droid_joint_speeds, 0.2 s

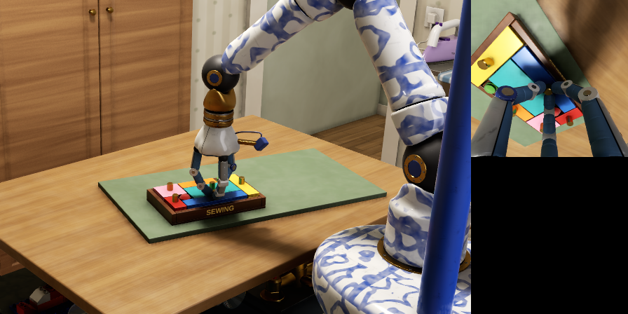R joints 9 33 25 106 -20 45 -70, 510 84 61, 2 0 -100, -13 99 -1, 10, tips 0 -15 145, 11 6 145, -10 5 145. Torso joints 527. Base. Camera -575 1094 720, 66 -65 -37, -69 -72 4

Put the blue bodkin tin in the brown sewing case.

[0.00, 0.00, 0.00, 0.00, 0.00, 0.00, 0.00, 0.90, 0.000, -0.016, -0.001, 0.008, 0.006, 0.000, -0.011, 0.009, -0.002, 0.000, 0.000, 0.000, 0.00]
